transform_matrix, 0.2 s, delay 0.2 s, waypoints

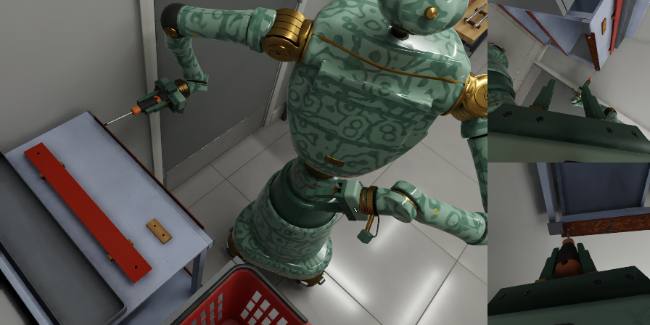R 131 -607 905, 87 -49 3, 49 86 -11, 33. L 334 -35 1036, -4 -80 -60, 7 -60 80, 50. Base. Camera 870 -167 1838, -58 -7 -81, -31 94 14
right matrix: -0.030 0.491 0.871 0.131 -0.110 0.864 -0.491 -0.607 -0.993 -0.111 0.028 0.905; gripper: 0.033
left matrix: 0.997 0.068 -0.040 0.334 0.010 -0.601 -0.799 -0.035 -0.078 0.796 -0.600 1.036; gripper: 0.050
base: 0.000 0.000 0.000

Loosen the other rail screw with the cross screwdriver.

right matrix: 0.077 0.484 0.872 0.127 0.077 0.869 -0.489 -0.604 -0.994 0.104 0.030 0.905; gripper: 0.000
left matrix: 0.997 0.069 -0.040 0.334 0.010 -0.601 -0.799 -0.035 -0.079 0.796 -0.600 1.035
